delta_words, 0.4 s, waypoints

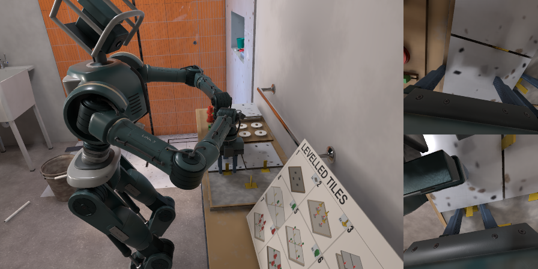R 64 605 871, -1 100 -4, 100 1 5, 41. L 59 599 1007, 2 100 -9, 9 -10 -99, 110. Base. Camera 635, -2 46 89, 100 5 0

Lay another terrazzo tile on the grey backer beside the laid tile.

R left 1 up 1 away 6 tipaway 1 close 1 L left 1 up 1 near 4 tipnear 1 B500500500
